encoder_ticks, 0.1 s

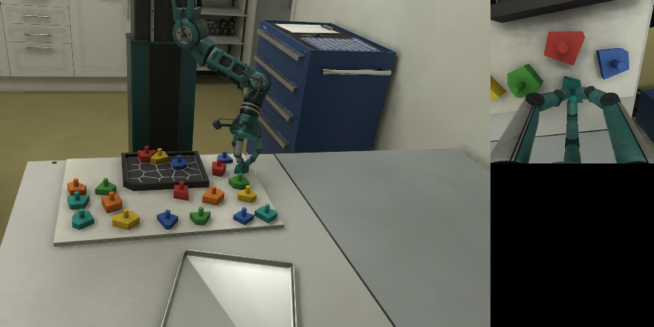R joints -50 2 69 -41 -79 -74, 312 165 50, 0 0 -100, -70 71 0, 10, tips 0 -13 153, 12 7 153, -12 7 153. Torso joints 825. Base. Camera 1451 -353 691, -81 37 -46, 37 92 10
1481,2070,2833,1584,1152,1211,10,0,-13,153,12,7,153,-12,7,153,825,0,0,2048

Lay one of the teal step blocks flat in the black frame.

1481,2070,2832,1584,1152,1212,0,0,-3,147,-1,0,145,2,-1,144,825,0,0,2048
